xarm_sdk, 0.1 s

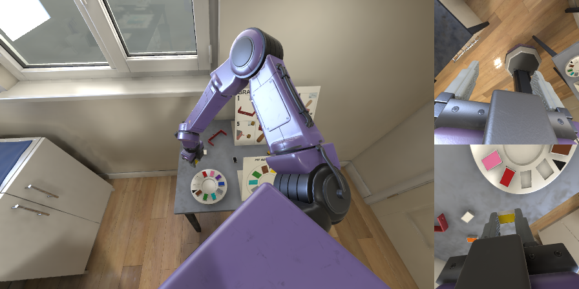R 455 -225 76, 1 0 -100, -30 95 0, 29. L 468 310 437, 0 0 -100, 0 -100 0, 94. Base. Head -42 54. Camera 105 -49 735, 44 -39 -81, -67 -74 0
right.set_servo_cartesian([455.4, -225.3, 76.2, -179.9, 0.5, -162.4])
right.set_gripper_position(264)
left.set_servo_cartesian([468.0, 310.5, 436.8, -180.0, 0.0, 0.0])
left.set_gripper_position(850)
base.move(0.0, 0.0, 0.0)
head.move(-41.9, 54.0)

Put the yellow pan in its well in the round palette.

right.set_servo_cartesian([438.8, -212.9, 77.6, -180.1, -0.1, -173.9])
right.set_gripper_position(228)
left.set_servo_cartesian([468.0, 310.3, 436.9, -180.0, 0.0, 0.0])
head.move(-41.8, 54.0)
